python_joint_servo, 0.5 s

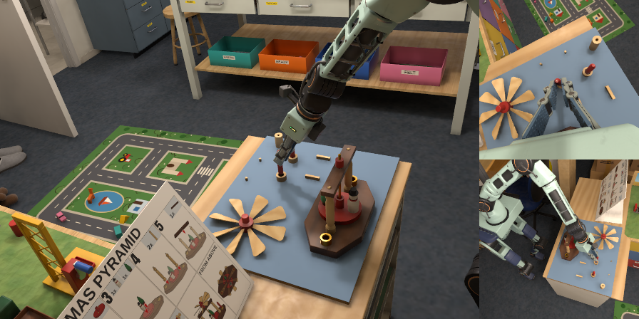R joints -24 50 -26 101 -105 -13 -55, 664 31 94, 48 -3 -88, -8 -100 -1, 13. Torso joints 338. Camera 165 797 788, 52 -61 -60, -82 -55 -14
arm.servo_j([-0.426, 0.872, -0.462, 1.759, -1.839, -0.232, -0.957])
arm.gripper.move(0.013)
torso.move(0.338)

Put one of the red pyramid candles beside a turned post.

arm.servo_j([-0.935, 0.789, -0.890, 1.926, -2.075, -0.363, -0.359])
arm.gripper.move(0.000)
